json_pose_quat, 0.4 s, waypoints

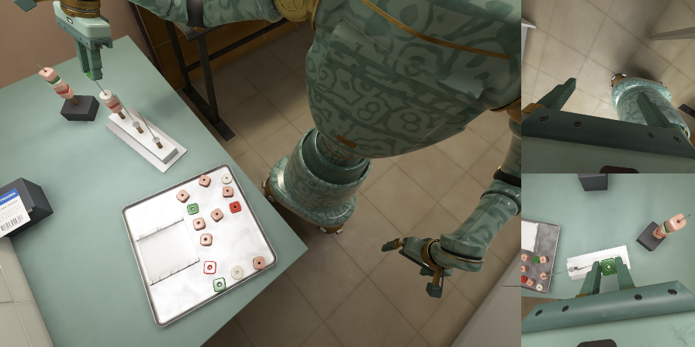R 431 -585 975, 43 -3 -90, -9 -100 -1, 26. L 305 322 674, 0 0 -100, 0 -100 0, 110. Base. Camera 606 -28 1413, -37 -19 -91, -54 84 5
{"right": {"position": [0.431, -0.585, 0.975], "rotation": [0.006, 0.975, -0.043, 0.220], "gripper": 0.026}, "left": {"position": [0.305, 0.322, 0.674], "rotation": [0.000, -1.000, 0.000, 0.001], "gripper": 0.110}, "base": [0.000, 0.000, 0.000]}

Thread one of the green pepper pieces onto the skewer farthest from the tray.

{"right": {"position": [0.435, -0.598, 0.956], "rotation": [0.009, 0.974, -0.044, 0.222], "gripper": 0.021}, "left": {"position": [0.305, 0.323, 0.674]}}
